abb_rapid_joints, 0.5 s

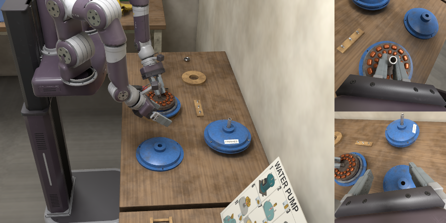R joints 37 -8 82 104 121 45 2, 358 -245 168, 67 25 -70, 35 -94 0, 94. L joints -13 16 75 87 128 40 2, 370 -2 105, 30 -59 -75, -90 -45 -1, 19. Torso joints 803. Base. Camera 261 -1403 1080, 8 79 -61, 100 -9 2
T_ROB_R: MoveAbsJ [37.2,-8.3,82.4,103.9,121.0,44.9,2.1], vmax, fine, tool0;
T_ROB_R: g_MoveTo 94.0;
T_ROB_L: MoveAbsJ [-13.5,15.8,75.2,86.6,128.2,40.1,2.3], vmax, fine, tool0;
T_ROB_L: g_MoveTo 18.5;
Set_torso [803.2];
Set_base [0.0,0.0,0.0];

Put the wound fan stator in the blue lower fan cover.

T_ROB_R: MoveAbsJ [37.3,-8.2,82.5,103.9,121.0,44.9,2.0], vmax, fine, tool0;
T_ROB_L: MoveAbsJ [-12.4,15.6,75.3,86.9,127.5,40.5,1.9], vmax, fine, tool0;
T_ROB_L: g_MoveTo 0.5;
Set_base [0.1,0.0,0.0];
